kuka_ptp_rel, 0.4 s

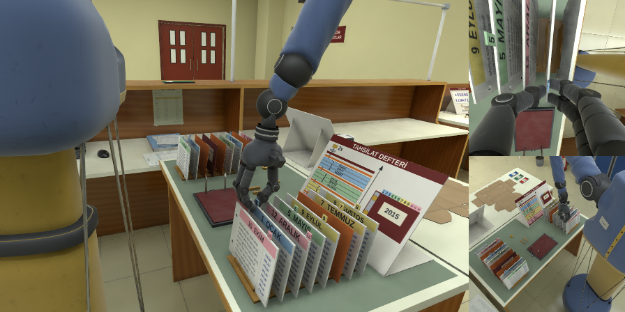R joints 11 112 -103 140 -1 -22 -21, 22 -527 960, -4 13 -99, -28 95 13, 0, tips 0 -11 175, 15 10 177, -15 10 177. Torso joints 923. Base. Camera -664 -379 1333, 94 -12 -33, -12 -99 3

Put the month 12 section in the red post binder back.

PTP_REL {A1 -0.65, A2 0.59, A3 -1.44, A4 -0.17, A5 1.03, A6 0.23, A7 -1.14}
SET_index({index_x 0.0, index_y -1.1, index_z -0.3})
